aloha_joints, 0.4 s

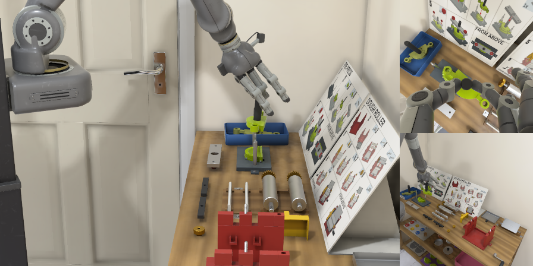R joints 17 30 14 120 22 0 58, 659 -30 1039, 52 5 -85, 6 -100 -2, 16, tips 0 -21 175, 30 95 176, 0 18 177, -30 94 177. Torso joints 887. Base. Camera -260 -1647 1551, 39 86 -32, 91 -41 0
[0.301, 0.516, 0.236, 2.098, 0.381, 0.001, 1.010, 0.10, 0.000, -0.021, 0.175, 0.030, 0.095, 0.176, 0.000, 0.018, 0.177, -0.030, 0.094, 0.177, 0.887, 0.000, 0.000, 0.000]

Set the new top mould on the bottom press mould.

[0.216, 0.595, 0.283, 2.042, 0.386, -0.091, 0.997, 0.01, 0.000, -0.005, 0.168, 0.030, 0.095, 0.176, 0.000, -0.008, 0.166, -0.030, 0.095, 0.176, 0.886, 0.000, 0.000, 0.000]
